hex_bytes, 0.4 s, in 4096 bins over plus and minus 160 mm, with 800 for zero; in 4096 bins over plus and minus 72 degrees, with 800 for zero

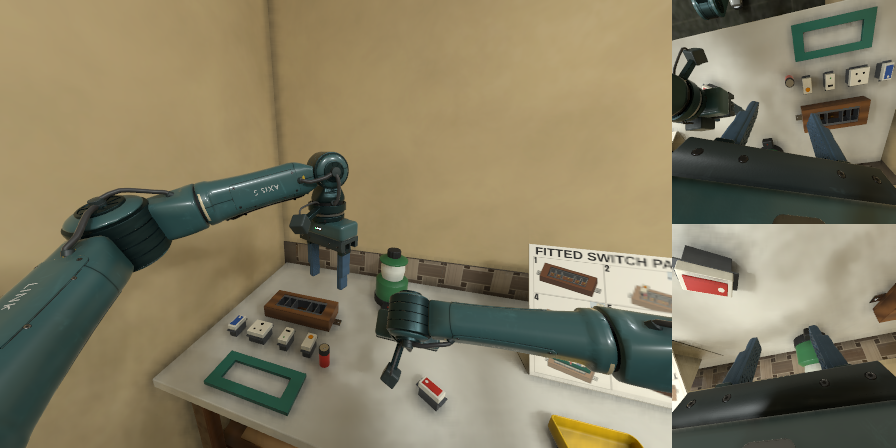R 156 398 417, 21 77 61, -95 1 33, 65. L -16 240 414, 0 100 0, -75 0 67, 65. Base. Head 17 18. Camera 1288, 0 30 95, 100 0 0

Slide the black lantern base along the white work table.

80080080080080080069880080080080080080067FAB49D4803800800
